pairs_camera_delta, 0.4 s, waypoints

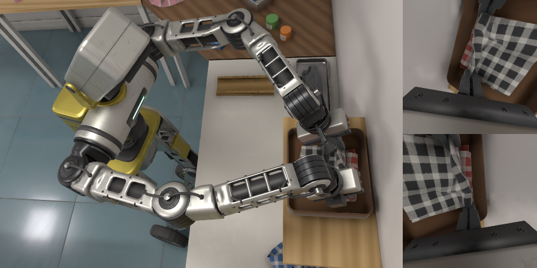R 347 142 855, 63 31 71, 78 -29 -56, 2. L 347 30 912, 62 47 63, -78 29 56, 3. Base. Camera 1222, -17 -45 -88

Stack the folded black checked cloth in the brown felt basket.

R: position x=+5 y=+3 z=+1 grip=+23 | L: position x=+6 y=+2 z=+0 rotation rx=+0.2 ry=+0.0 rz=+0.0 grip=+23 | base forward=+0 left=+0 turn_left=+0.0
